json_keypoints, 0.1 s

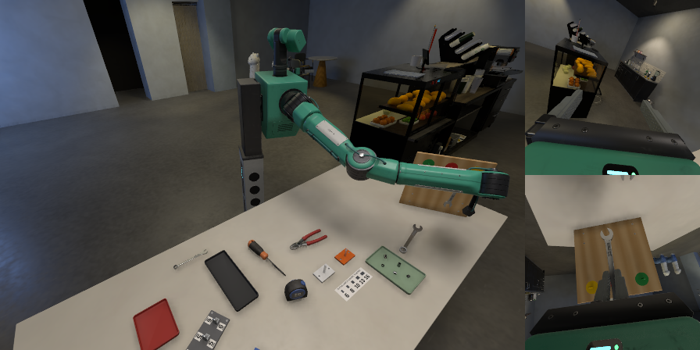R 565 -718 234, 45 67 -59, -83 56 1, 9. L 419 512 458, 100 4 -7, 6 -97 23, 110. Base. Camera -316 -1290 785, 17 83 -54, 98 -21 -2
{"right": {"points": [511.5, -798.5, 304.5, 577.3, -726.0, 233.6, 553.1, -709.5, 234.0]}, "left": {"points": [299.2, 506.8, 466.2, 422.7, 448.9, 472.4, 415.0, 575.3, 443.0]}, "base": [0.0, 0.0, 0.000]}

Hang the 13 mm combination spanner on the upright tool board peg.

{"right": {"points": [513.5, -797.7, 303.8, 575.4, -722.6, 232.9, 558.7, -711.3, 233.2]}, "left": {"points": [301.4, 507.3, 465.4, 424.8, 449.4, 471.7, 417.2, 575.8, 442.1]}}
